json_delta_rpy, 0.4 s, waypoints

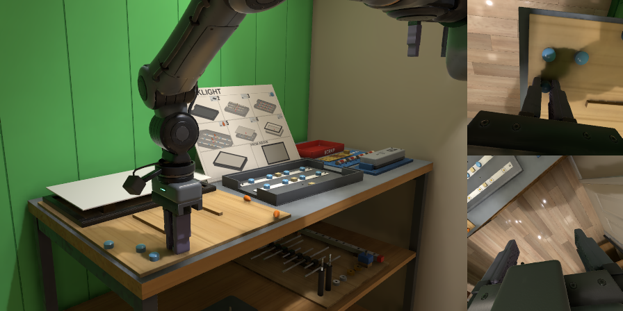R 318 -55 369, 0 0 -100, 0 -100 0, 94. L 162 619 21, 0 0 -100, 94 35 0, 17. Base. Camera -516 736 342, 93 -31 -22, -31 -95 0

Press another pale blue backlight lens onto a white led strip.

{"right": {"position": {"x": -0.2, "y": -0.1, "z": 0.2}}, "left": {"position": {"x": 22.4, "y": -29.6, "z": 36.2}, "rotation": {"roll": 0.0, "pitch": -0.1, "yaw": 0.1}, "grip": 0.00}, "base": {"forward": 0.0, "left": -0.1, "turn_left": 0.0}}
